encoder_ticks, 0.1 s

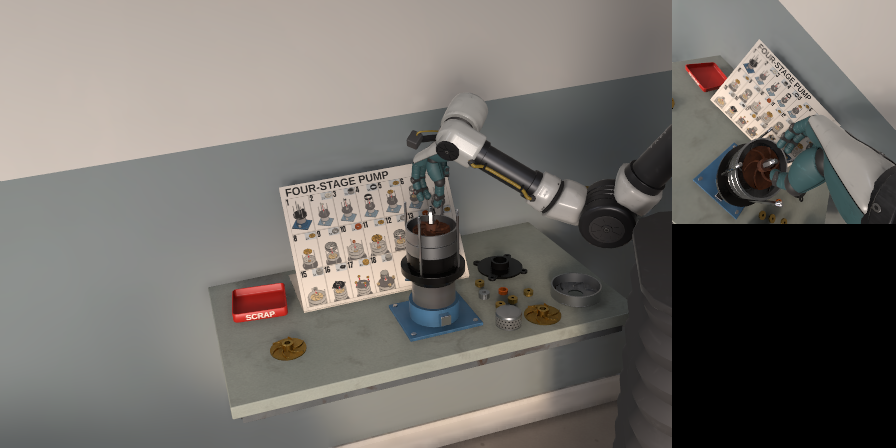R joints 25 13 98 -12 -95 39, 515 -379 294, 0 0 -100, 69 -72 0, 32, tips 15 23 124, 23 70 125, 6 70 125, -10 40 66, -22 39 60. Torso joints 446. Base. Camera 259 943 880, 30 -85 -43, -95 -29 -9
2331,2201,3161,1908,966,2494,32,15,23,124,23,70,125,6,70,125,-10,40,66,-22,39,60,446,0,0,2048

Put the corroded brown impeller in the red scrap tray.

2307,2196,3141,1905,1008,2505,32,15,22,124,23,70,125,6,70,125,-10,40,66,-21,39,60,446,0,0,2048
